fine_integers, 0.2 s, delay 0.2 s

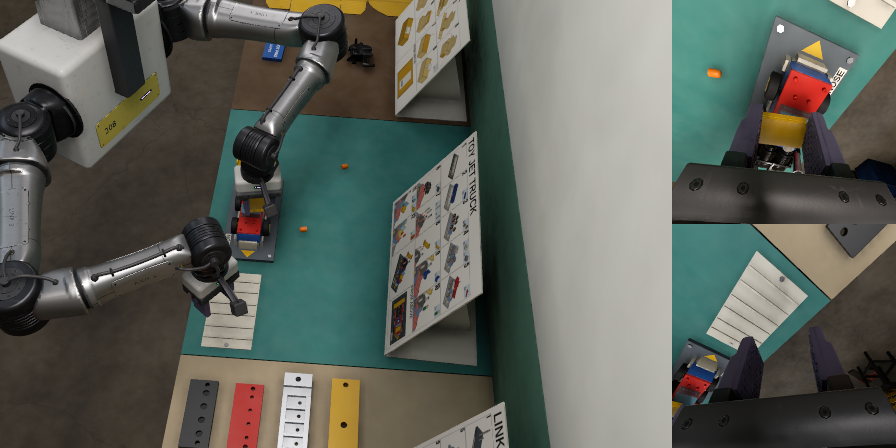R 500 -280 948, 0 0 -100, -24 -97 0, 47. L 432 -13 918, 0 0 -100, -80 -60 0, 41. Base. Camera 1046 -914 2194, -27 57 -78, 88 48 5
49975,-28048,94825,-31178,3787,62,4724,43157,-1273,91825,28092,-14047,13,4076,0,0,0

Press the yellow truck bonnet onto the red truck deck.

50000,-28048,94831,-31175,3785,60,4724,41930,-3380,89422,26666,-16690,33,3024,1,-3,0
